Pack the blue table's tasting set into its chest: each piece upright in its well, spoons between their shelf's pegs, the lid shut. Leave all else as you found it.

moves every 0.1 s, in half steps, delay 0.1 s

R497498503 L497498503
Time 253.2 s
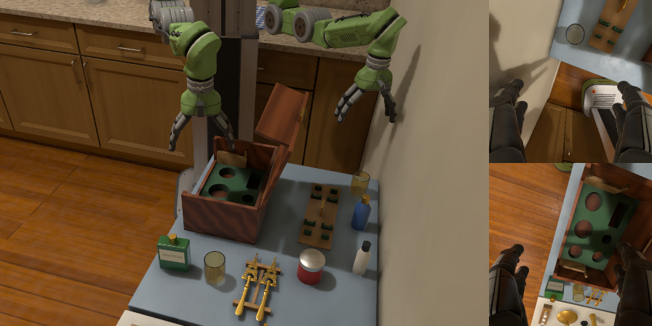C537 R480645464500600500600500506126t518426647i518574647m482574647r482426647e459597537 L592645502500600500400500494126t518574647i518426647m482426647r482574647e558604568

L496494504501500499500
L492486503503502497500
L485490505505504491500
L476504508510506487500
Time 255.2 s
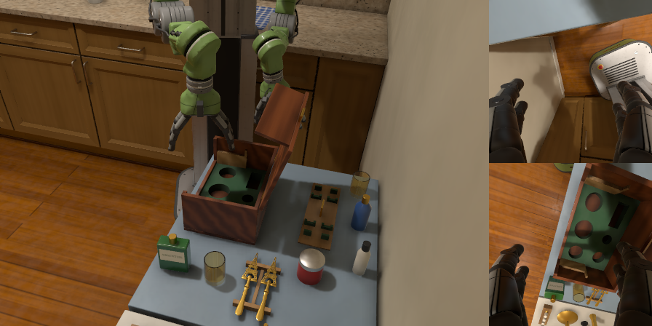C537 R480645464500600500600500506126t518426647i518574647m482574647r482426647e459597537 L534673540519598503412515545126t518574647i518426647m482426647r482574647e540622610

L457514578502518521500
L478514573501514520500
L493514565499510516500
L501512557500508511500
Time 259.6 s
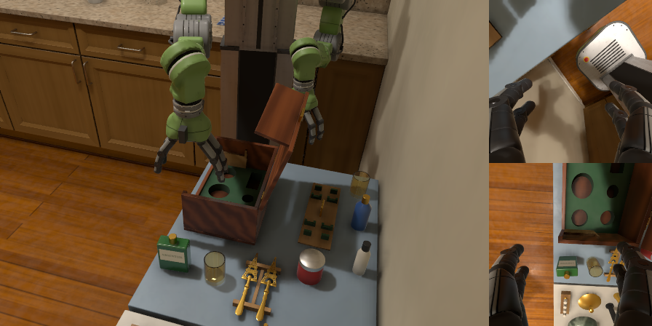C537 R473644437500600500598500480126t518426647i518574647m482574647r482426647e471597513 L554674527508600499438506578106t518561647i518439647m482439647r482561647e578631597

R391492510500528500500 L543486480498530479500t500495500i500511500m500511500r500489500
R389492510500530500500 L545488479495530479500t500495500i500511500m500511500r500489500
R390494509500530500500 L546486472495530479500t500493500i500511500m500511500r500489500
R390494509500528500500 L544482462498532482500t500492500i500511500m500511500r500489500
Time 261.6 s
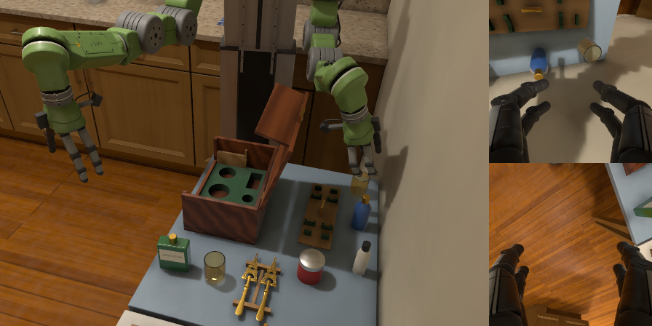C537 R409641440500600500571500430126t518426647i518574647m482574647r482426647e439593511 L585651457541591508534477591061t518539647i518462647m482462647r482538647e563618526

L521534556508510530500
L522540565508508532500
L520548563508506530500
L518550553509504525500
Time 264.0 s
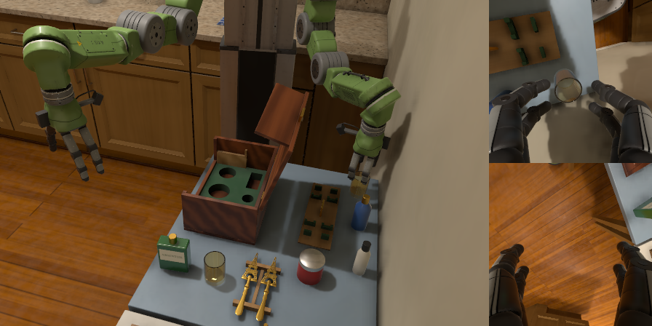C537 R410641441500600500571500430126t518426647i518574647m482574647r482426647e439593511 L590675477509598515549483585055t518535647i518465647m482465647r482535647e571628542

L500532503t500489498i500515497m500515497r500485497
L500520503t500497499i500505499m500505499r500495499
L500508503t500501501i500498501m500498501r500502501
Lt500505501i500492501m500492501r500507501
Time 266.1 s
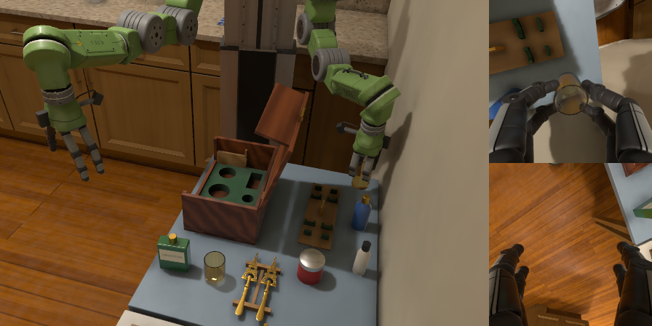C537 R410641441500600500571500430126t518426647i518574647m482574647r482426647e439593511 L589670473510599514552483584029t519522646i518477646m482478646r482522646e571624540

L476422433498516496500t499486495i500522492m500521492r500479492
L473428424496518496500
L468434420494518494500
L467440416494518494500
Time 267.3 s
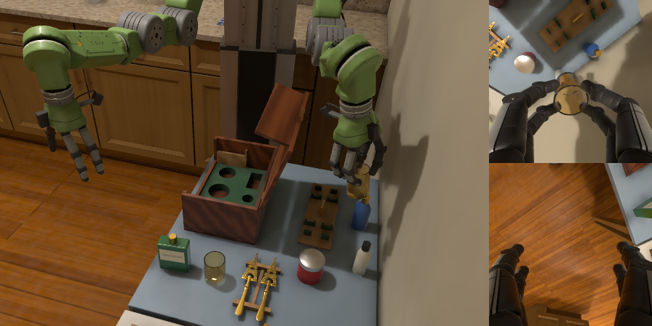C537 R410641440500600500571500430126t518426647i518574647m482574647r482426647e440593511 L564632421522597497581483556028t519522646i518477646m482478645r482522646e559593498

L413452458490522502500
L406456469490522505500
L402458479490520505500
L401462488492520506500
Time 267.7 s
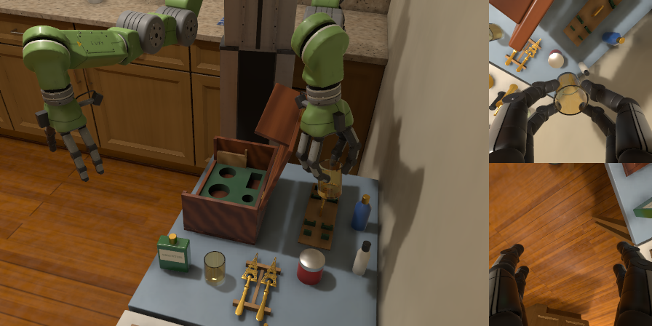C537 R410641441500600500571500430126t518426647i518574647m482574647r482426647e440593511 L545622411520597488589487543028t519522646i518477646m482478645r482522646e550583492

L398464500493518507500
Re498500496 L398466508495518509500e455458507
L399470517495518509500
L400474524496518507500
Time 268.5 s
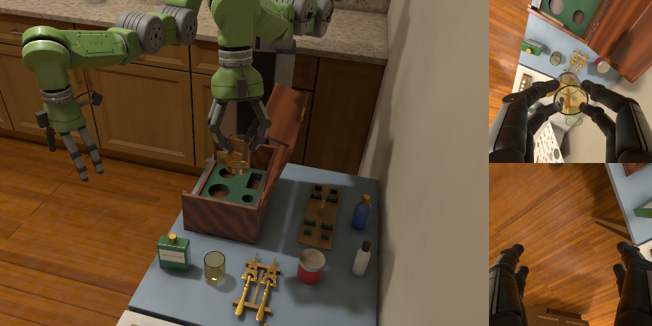C537 R409641441500600500571500430126t518426647i518574647m482574647r482426647e440593511 L500611417505597478599498517028t519522646i518477646m482478645r482522646e531573496

L461532584503520506500
L480544594506518503500i501522492m501520493r501479492
L497552596507516501500
L511558596507514501500
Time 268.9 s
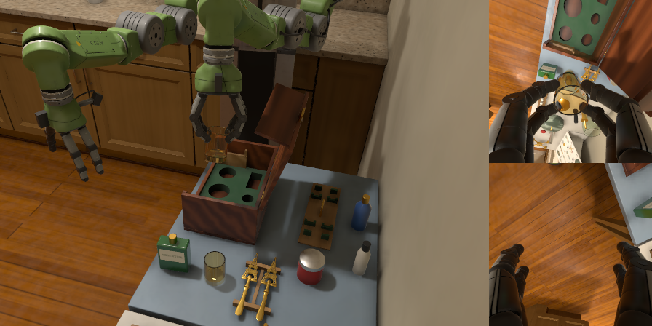C537 R410641441500600500571500430126t518426647i518574647m482574647r482426647e440593511 L491619436499598480600501502028t519522646i518477646m482478646r482522646e529585508

L517560593507512498500
L517562593508512497500i501521492m501520493r501479492
L515562592510512495500i501521492m501520493r501479492
L515564592510514493500i501521492m501520493r501479492
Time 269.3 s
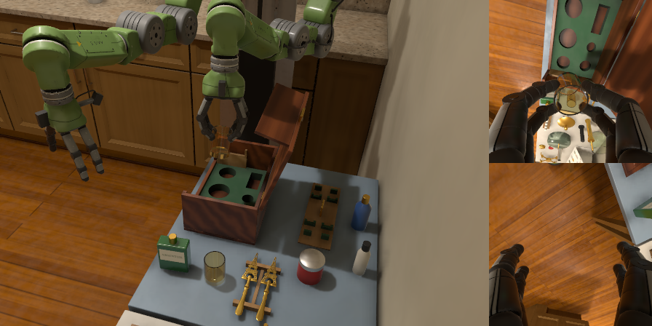C537 R410641441500600500571500430126t518426647i518574647m482574647r482426647e440593511 L493632456498599484600501492028t519522646i518477646m482478646r482522646e535599523

L512564589511514488500i501521492m501520492r501479492
L511566587511512486500i501522492m501520492r501479492
L508572585511512483500i501522492m501520493r501479492
L506576578511512480500i501521492m501520493r501479492e501532534
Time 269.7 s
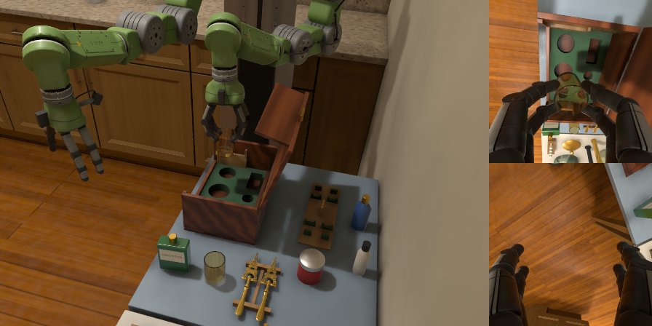C537 R410641441500600500571500430126t518426647i518574647m482574647r482426647e439593511 L495646475504599490598494482028t519522646i518478646m482478645r482522646e539608536

L506576561509508481500i501521492m501520493r501479492e499534524
L504574542507506487500i501521492m501520493r501479492
L502564527505504491500i502522492m502520493r502479492
L505552515i502522492m502520493r502479492
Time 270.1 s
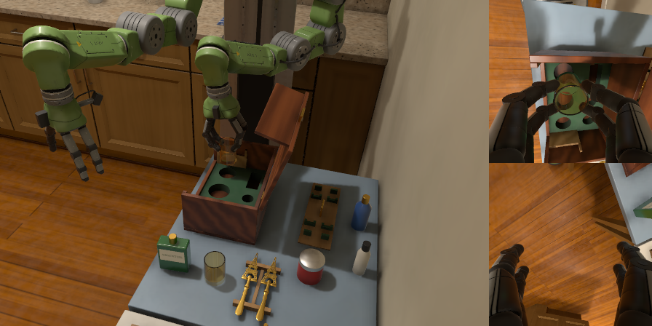C537 R410641441500600500571500430126t518426647i518574647m482574647r482426647e439593511 L495663486516599495595483475028t519522646i518477646m482478646r482522646e540615543

L503534508i502522492m502520493r502479492
L502518504i502522492m502520493r502479492
L501508501i502522492m502520493r502479492
L501504501i502522492m502520493r502479492
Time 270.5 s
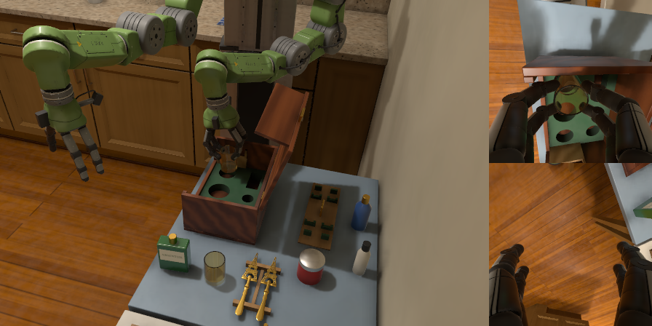C537 R410641441500600500571500430126t518426647i518574647m482574647r482426647e439593511 L495670488517598496595483475028t519522646i518478646m482478646r482522646e540620544

Li502522492m502520493r502479492
Li502522492m502520493r502479492
Li502522492m502520493r502479492
Li502522492m502520493r502479492
Li502522492m502520493r502479492
Li502522492m502520493r502479492
L503500500500500503500i502522492m502520493r502479492
L506502497503500511500i502522492m502520493r502479492
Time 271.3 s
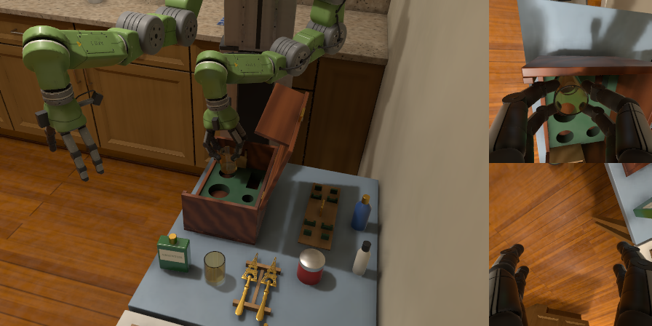C537 R410641441500600500571500430126t518426647i518574647m482574647r482426647e439593511 L495670488516599496595483475028t519522646i518478646m482478646r482522646e540620544

L506502497503500511500i502522492m502520493r502479492
L506504500502500507500i502522492m502520493r502479492
L503506503i502522492m502520493r502479492
L500508503i502522492m502520493r502479492
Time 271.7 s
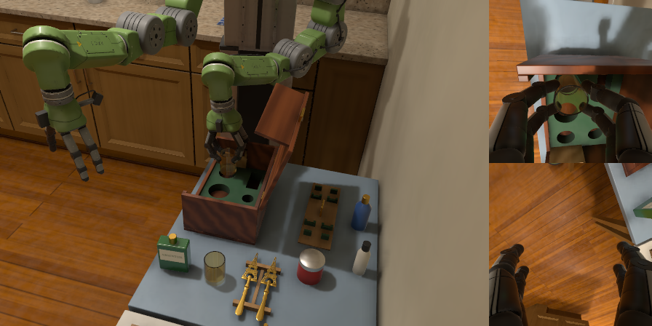C537 R410641441500600500571500430126t518426647i518574647m482574647r482426647e439593511 L496671487510599497596489474028t519522646i518478646m482478646r482522646e542621544

L501506501i502522492m502520493r502479492
L501506501i502522492m502520493r502479492
L503508503i502522492m502520493r502479492
L503508503i502522492m502520493r502479492
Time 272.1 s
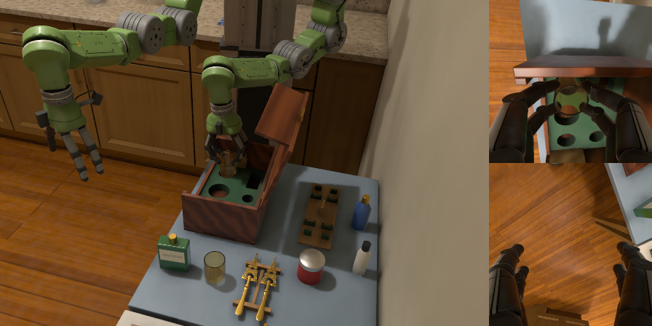C537 R410641441500600500571500430126t518426647i518574647m482574647r482426647e439593511 L496673487510599497596489474028t519522646i518478646m482478646r482522646e542622544

L501510501i502522492m502520493r502479492
L501510501i502522492m502520493r502479492
L501508501i502522492m502520493r502479492
L503508503i502522492m502520493r502479492
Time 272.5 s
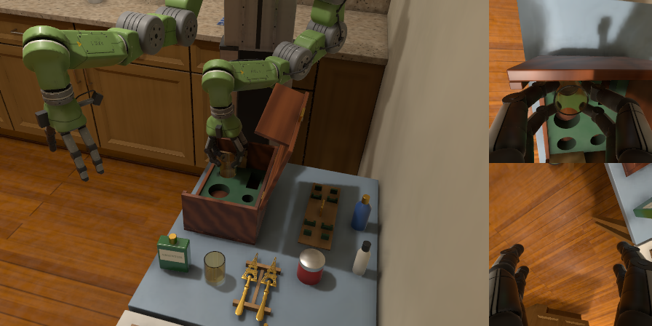C537 R410641441500600500571500430126t518426647i518574647m482574647r482426647e439593511 L496676487510599497596489474028t519522646i518478646m482478646r482522646e543624544

L503508503i502522492m502520493r502479492
L503508503i502522492m503520493r503479492
L501508501i503522492m503520493r503479492
L501510501i503522492m503520493r503479492
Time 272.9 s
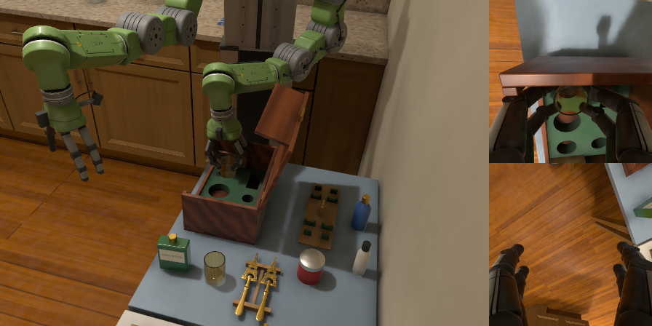C537 R410641441500600500571500430126t518426647i518574647m482574647r482426647e439593511 L496678487510599497596489474028t519522646i518478646m482478646r482522646e543625544

Li503522492m503520493r503479492
L501502501i503522492m503520493r503479492
Lt498486495i503522492m503520493r503479492
L503498503i503522492m503520493r503479492
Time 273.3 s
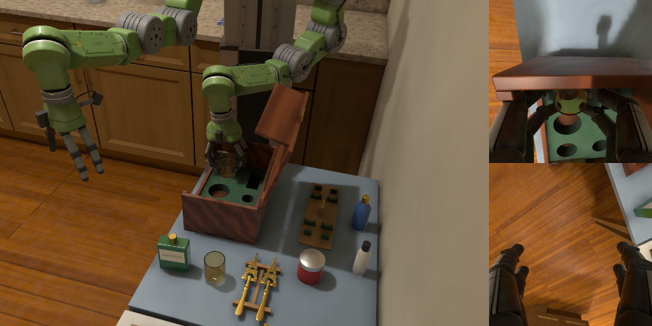C537 R410641441500600500571500430126t518426647i518574647m482574647r482426647e439593511 L496679487510599497596489474028t519522646i518478646m482478646r482522646e543625544

Li503522492m503520493r503479492
Lt500493498i501511497m501511497r501489497
Lt501500500i500501500m500501500r500499500
L501496501t500501500i500499500m500499500r500501500
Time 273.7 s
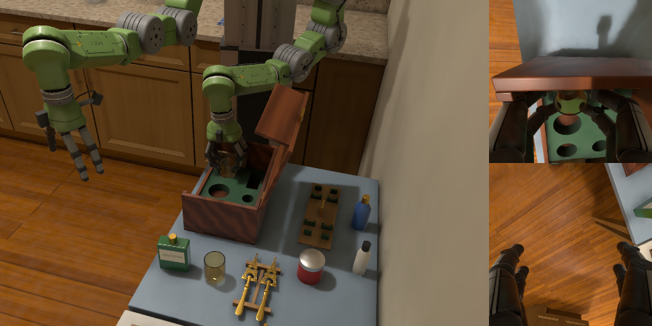C537 R410641441500600500571500430126t518426647i518574647m482574647r482426647e439593511 L496679487510599497596489474029t519522646i518477646m482478646r482522646e543625544

Lt500502500i500499500m500499500r500501500
Lt499502500i500498500m500498500r500502500
Lt500502500i500498500m500498500r500502500
L503492500t499506500i500494500m500493500r500507500
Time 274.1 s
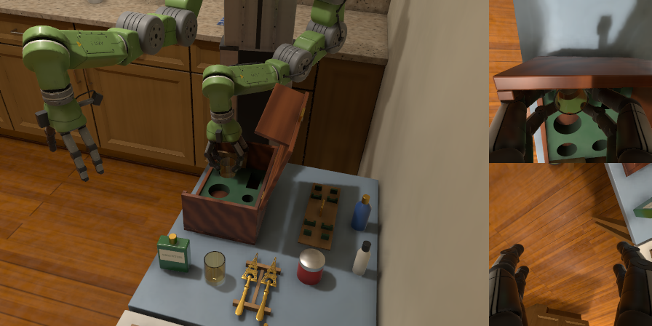C537 R410641441500600500571500430126t518426647i518574647m482574647r482426647e439593511 L496679487510599497596489474034t519525646i518474646m482476646r482525646e543625544

L501480499t499507500i500494500m500492500r500508500
L500464497t499505500i500496500m500495500r500505500
L498452490499496499500
L495440479497494500500
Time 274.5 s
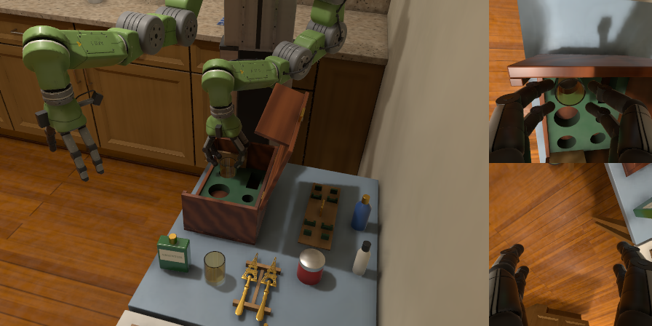C537 R410641441500600500571500430126t518426647i518574647m482574647r482426647e439593511 L495674486510599497596489475046t518531646i518469646m482469646r482531646e542623544

L489430468497492500500e477460469
L486420457497488500500e466454457
L483416445497484500500
L481418438496484499500
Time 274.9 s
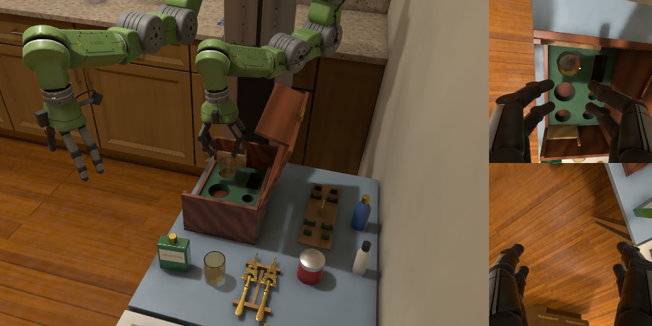C537 R410641441500600500571500430126t518426647i518574647m482574647r482426647e439593511 L493658478511599496598489483046t518531646i518469646m482469646r482531646e538615538

L478420435494484500500
L478422433494482500500
L481422430493482499500
L483424428493482499500
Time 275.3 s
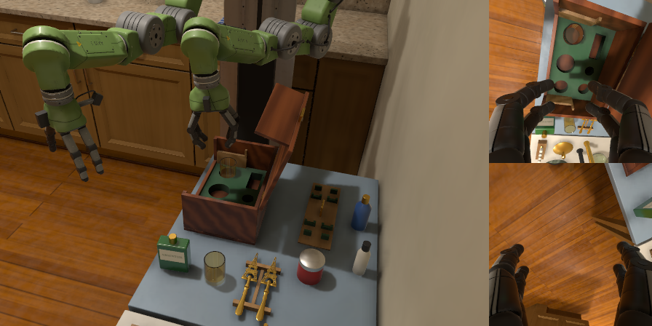C537 R410641441500600500571500430126t518426647i518574647m482574647r482426647e440593511 L488641463512599495599487496046t518531646i518469646m482469646r482531646e530600525

L485428425492484500500
L495432421492486500500
L502434419490490502500
L512440415490494502500
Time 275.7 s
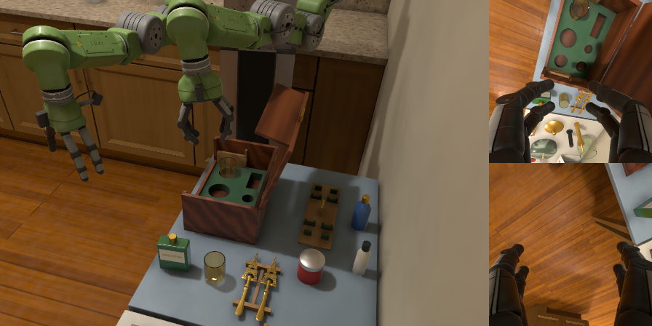C537 R410641441500600500571500430126t518426647i518574647m482574647r482426647e440593511 L485626445515599492599486508046t518531646i518469646m482469646r482531646e523584512

L525448413489496500500
L540458414487502502500
L553470415487508502500
L566482419487512502500
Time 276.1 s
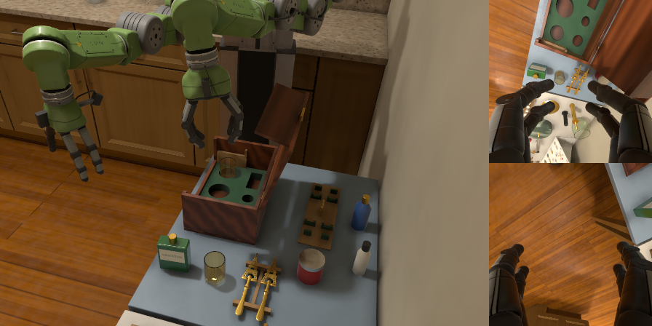C537 R410641441500600500571500430126t518426647i518574647m482574647r482426647e440593511 L492616426515598486599486510046t518531646i518469646m482469646r482531646e522572501

L574490424487514502500
L580496430487514502500
L586500435487512505500
L592508447492510506500
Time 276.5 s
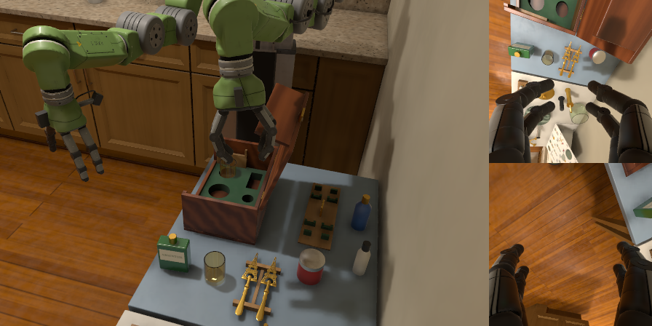C537 R410641441500600500571500430126t518426647i518574647m482574647r482426647e440593511 L507613410512597477599488502046t518531646i518469646m482469646r482531646e530571493

L597514462496508507500
L601516478497506511500
L606518493498508514500
Re498496496 L603514504498512514500e571564501
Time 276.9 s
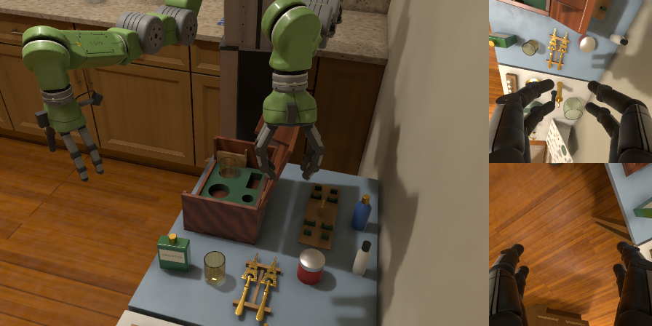C537 R410641441500600500571500430126t518426647i518574647m482574647r482426647e440593511 L528616402504597474600495496046t518531646i518469646m482469646r482531646e543578490

L594506512495516514500
L584502519493518513500
L574504526492514512500
L570516539493504510500
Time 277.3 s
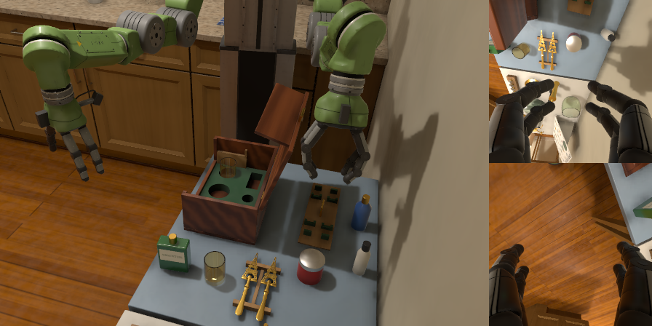C537 R410641441500600500571500430126t518426647i518574647m482574647r482426647e439593511 L547618404491595470599504485046t518531646i518469646m482469646r482531646e558591492

L569530555493492507500
L565542568492480503500
L560550573493470499500
L553554572496466496500
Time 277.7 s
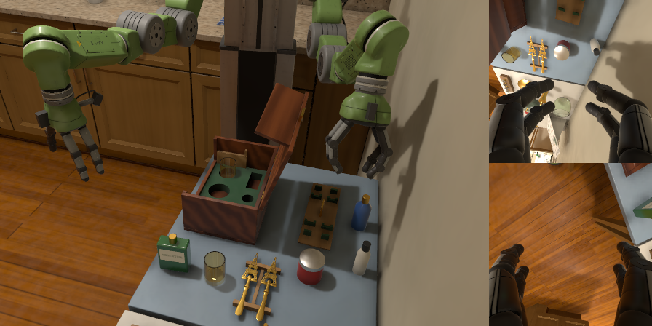C537 R410641441500600500571500430126t518426647i518574647m482574647r482426647e439593511 L561625416490592462599508493046t518531646i518469646m482469646r482531646e566607503

L546554571496464496500
L543556568497462494500
L540558565497462494500
L537564566498464493500
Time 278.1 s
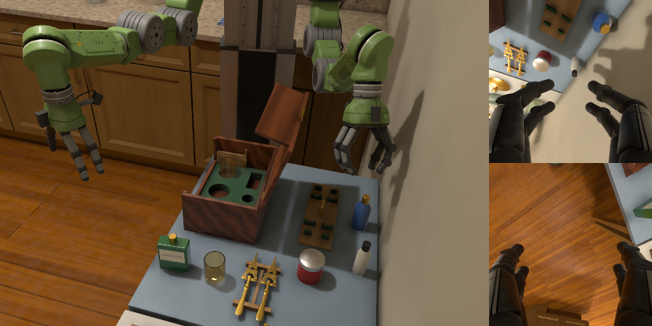C537 R410641441500600500571500430126t518426647i518574647m482574647r482426647e439593511 L572636431504590457598505519046t518531646i518469646m482469646r482531646e567623519

L537568566498464493500
L534570557498468493500
L528568546498474493500
L521562533498482496500
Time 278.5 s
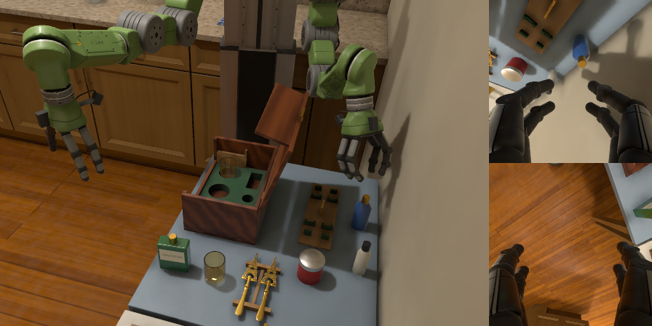C537 R410641441500600500571500430126t518426647i518574647m482574647r482426647e439593511 L579651444519589458590501543046t518531646i518469646m482469646r482531646e567635535

L513554524500488497500
L507540513
L503526506500498500500
L502514504500498500500
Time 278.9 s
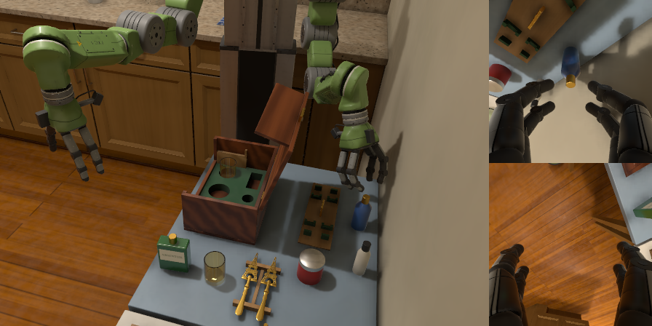C537 R410641441500600500571500430126t518426647i518574647m482574647r482426647e439593511 L582661448524588459587500549046t518531646i518469646m482469646r482531646e566640542

L500506503
hold
hold
hold
L500512503t500496500i500505500m500504500r500496500
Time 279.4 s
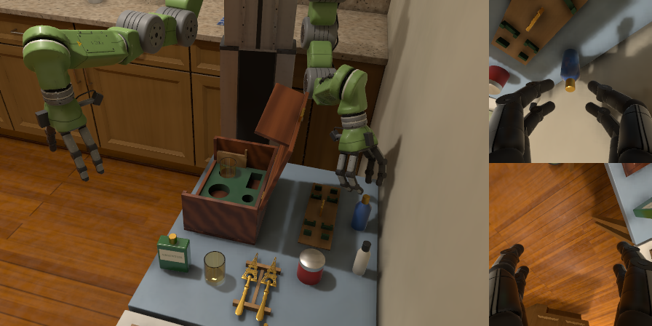C537 R410641441500600500571500430126t518426647i518574647m482574647r482426647e439593511 L582663448524588460587499550046t518531646i518469646m482469646r482531646e566641543

L500528503499500501500
L500538503m500504500r500496500
L500538503t500496500i500505500m500504500r500496500
L500530503t500496500i500504500m500504500r500496500
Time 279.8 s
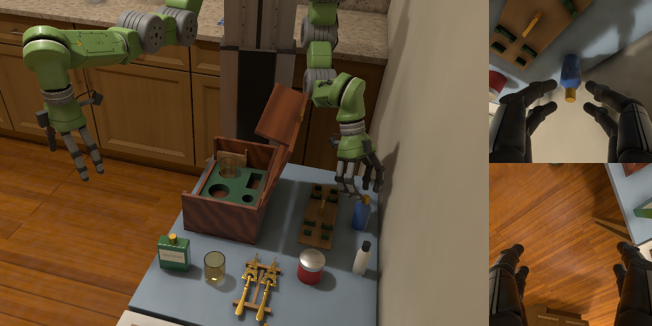C537 R410641441500600500571500430126t518426647i518574647m482574647r482426647e439593511 L582669448523588459587500550038t518528646i518474646m482473646r482528646e566643545

L500520503m500504500r500496500
Li500504499m500504499r500496499
Lt500490497i500516495m500515495r500485495
Lt500499500i500503500m500503500r500497500
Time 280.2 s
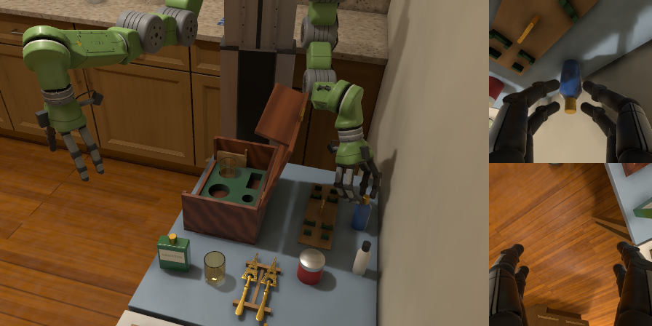C537 R410641441500600500571500430126t518426647i518574647m482574647r482426647e439593511 L582673448523588459587500550029t518524646i518478646m482477646r482523646e566644547

Lt500492498i500512497m500512497r500488497
L501500501t500504502i500492503m500493503r500507503
Lm500506502r500494502
Lm500507501r500493501
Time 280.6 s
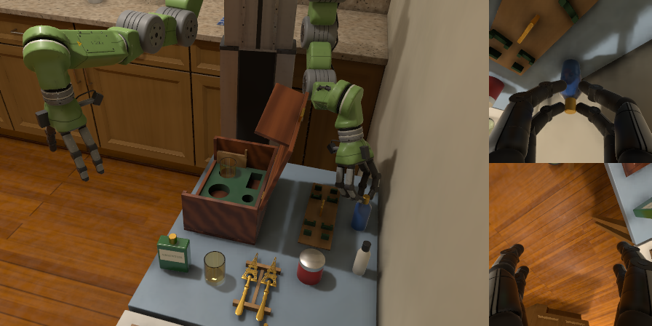C537 R410641441500600500571500430126t518426647i518574647m482574647r482426647e439593511 L582673448523588459587500550018t518519645i518485645m482483645r482518645e566644547

Lm500507501r500493501
Lm500507500r500492500
Lm500510499r500490499
Lm500512497r500488497
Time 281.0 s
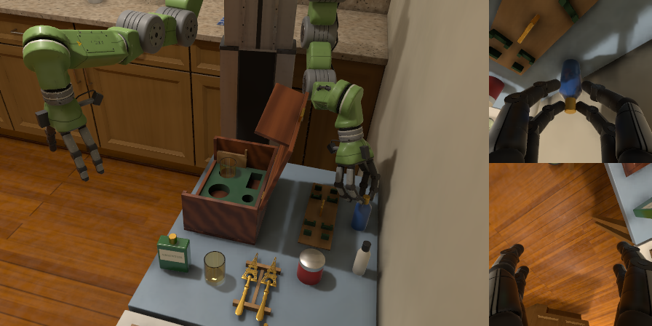C537 R410641441500600500571500430126t518426647i518574647m482574647r482426647e439593511 L582673448523588459587500550028t518522647i518478647m482485649r482515649e566644547

Lm500515495r500485494
Lm500514494r500485494
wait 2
L501486501
L500470500
L498450493501502501500
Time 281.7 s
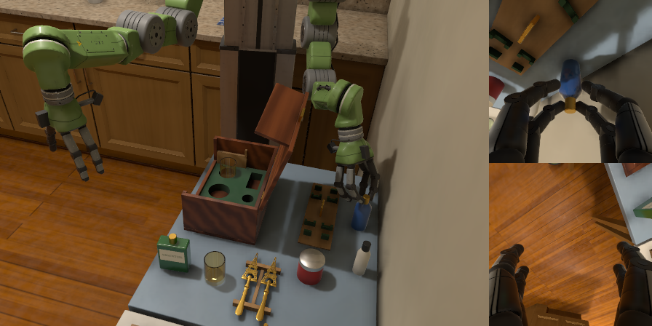C537 R410641441500600500571500430126t518426647i518574647m482574647r482426647e439593511 L582672449523588459587500550028t518522647i518478647m482486648r482514649e566644546

L494434486502504504500
L488420475502506507500
L483412462502508507500
L477410448505512510500
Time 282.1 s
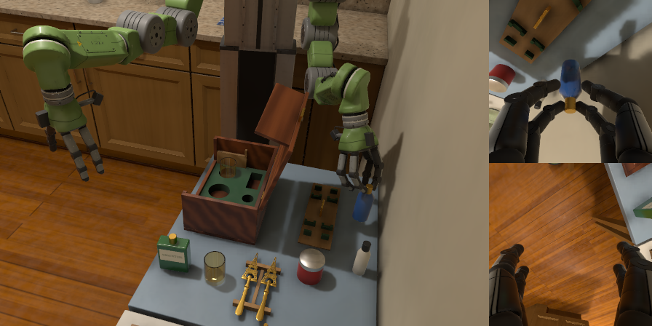C537 R410641441500600500571500430126t518426647i518574647m482574647r482426647e439593511 L580659445520589460588502547028t518522647i518478647m482486648r482514649e566639539

L473418438505514513500
L470424430505516515500
L467428427505518515500
L466432426506518514500
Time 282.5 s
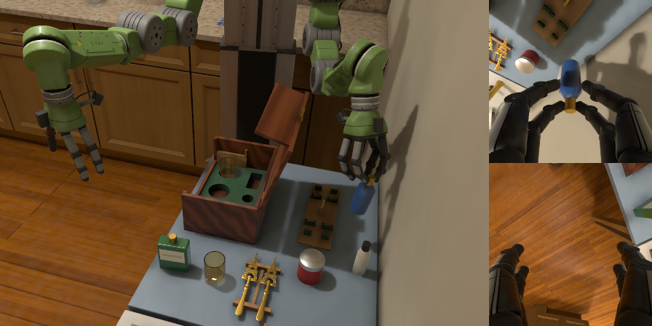C537 R410641441500600500571500430126t518426647i518574647m482574647r482426647e440593511 L574642431508592461592508539028t518522647i518478647m482486648r482514649e567624522

L461436425506516514500
L454440426503514511500
L446442429500512508500
L435444438
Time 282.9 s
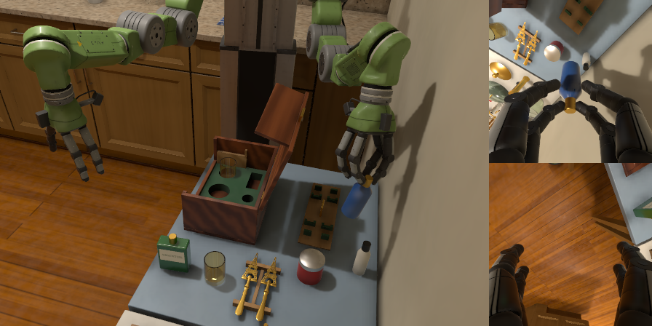C537 R410641441500600500571500430126t518426647i518574647m482574647r482426647e440593511 L565628415495594466595516528028t518522647i518478647m482486648r482514649e567606504

L424446450499500499500
L411452466494494492500
L403460480490488485500
L401472497487482479500
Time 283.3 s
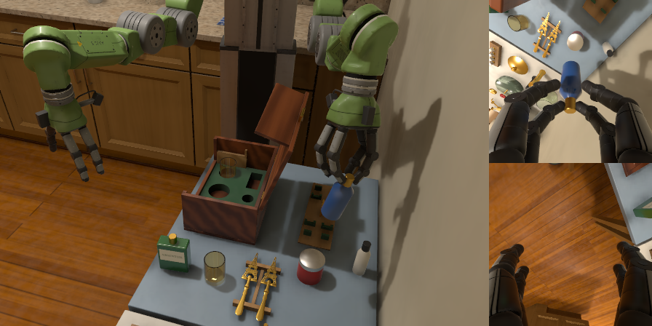C537 R410641440500600500571500430126t518426647i518574647m482574647r482426647e440593511 L549617402495594467595514527028t518522647i518478647m482486648r482514649e559590494

L403480510488476475500
L400486521488474475500
L399486531491472478500
L402488542492470482500
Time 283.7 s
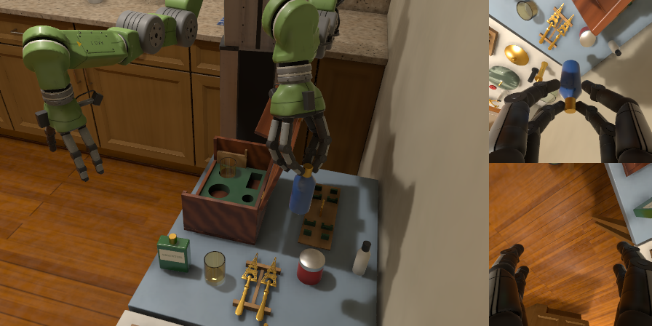C537 R410641441500600500571500430126t518426647i518574647m482574647r482426647e440593511 L528613403517590461591501542028t518522647i518478647m482486648r482514649e541586495

L407490552495470487500
L413492563498470493500
L420494570500472497500
L430500577500474503500
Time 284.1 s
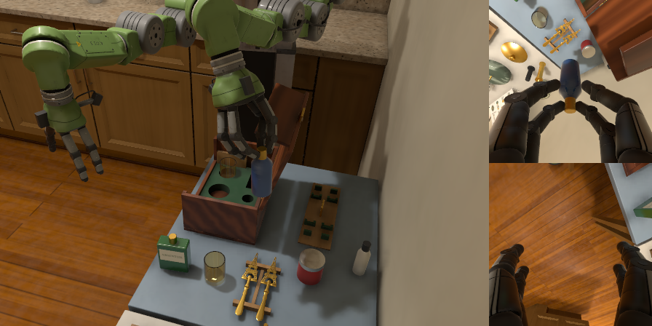C537 R409641441500600500571500430126t518426647i518574647m482574647r482426647e440593511 L508611413535587465579493561028t518522647i518478647m482486648r482514649e525576500

L441510582500478506500
L458524579502488507500
L479538574500498506500
L505554565500510506500
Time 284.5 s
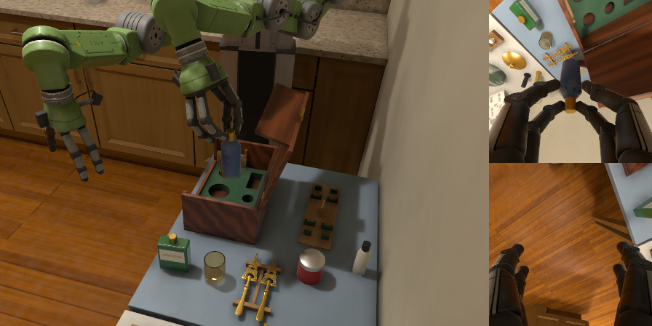C537 R409641441500600500571500430126t518426647i518574647m482574647r482426647e440593511 L493613429537588470569495572028t518522647i518478647m482486648r482514649e517575507

L526568557500518506500
L541582547500524503500
L545590540500528500500
L539596532500524500500
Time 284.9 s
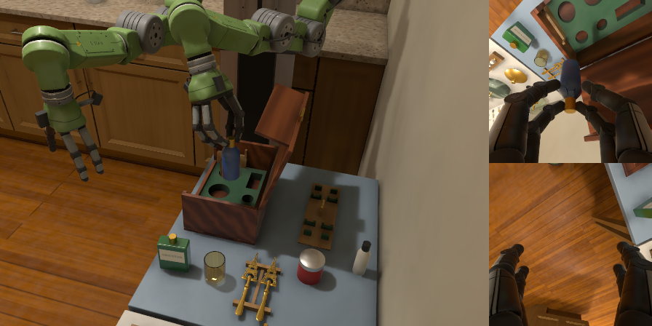C537 R410641441500600500571500430126t518426647i518574647m482574647r482426647e440593511 L496628441530589465577499563028t518522647i518478647m482486648r482514649e525595520

L532596525500518500500
L522590518500512500500
L514580511500506500500
L507564507500504500500
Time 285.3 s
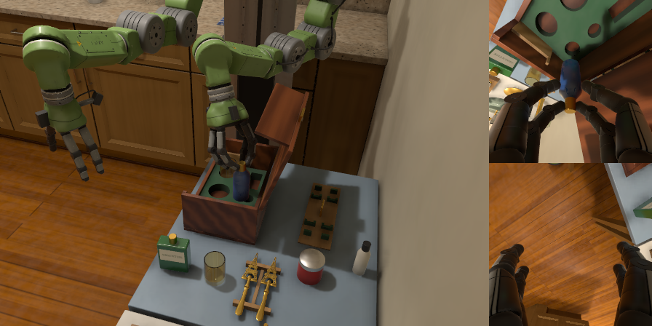C537 R410641441500600500571500430126t518426647i518574647m482574647r482426647e440593511 L502648446524588460586500551028t518522647i518478647m482486648r482514649e534613529

L504548504
L504532504
L503518503
L503508503
